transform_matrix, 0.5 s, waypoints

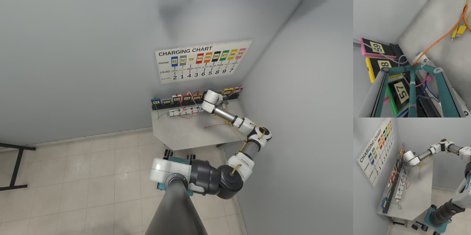R 633 -267 84, 40 -46 -79, -48 63 -61, 0, tips 0 -3 200, 5 5 201, -3 4 200. Base. Camera 38 4 1078, 35 8 -93, 20 -98 0
matrix: -0.782 -0.480 0.397 0.633 -0.622 0.631 -0.463 -0.267 -0.029 -0.609 -0.793 0.084; gripper: 0.000; thumb: 0.000 -0.003 0.200; index: 0.005 0.005 0.201; middle: -0.003 0.004 0.200
base: 0.000 0.000 0.000

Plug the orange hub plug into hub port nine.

matrix: -0.782 -0.481 0.396 0.632 -0.622 0.631 -0.463 -0.264 -0.027 -0.609 -0.793 0.084; gripper: 0.024; thumb: 0.000 0.015 0.192; index: -0.016 -0.009 0.190; middle: 0.018 -0.010 0.190
